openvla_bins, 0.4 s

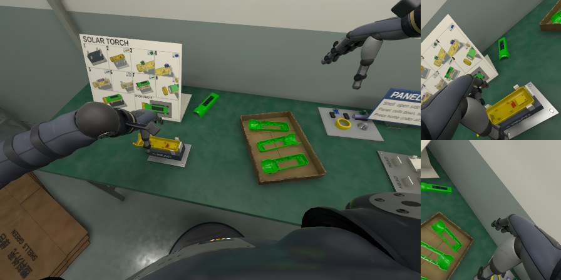R 348 -184 421, 0 57 82, -22 -80 56, 96, tips 15 -12 123, 21 106 124, 4 106 125, -13 107 122, -28 104 102. L -187 -15 536, 1 55 83, -20 82 -54, 72, tips 15 12 123, 16 -106 124, 6 -44 75, -10 -40 66, -21 -39 59. Base. Head -13 55. Camera 536, 0 -57 -82

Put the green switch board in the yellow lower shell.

128 128 128 128 128 128 255 128 128 128 128 128 128 128 128 128 128 128 128 128 128 128 128 117 112 128 128 128 144 128 118 129 128 138 130 128 128 128 128 128 128 128 128 128 128 128 128 128 128
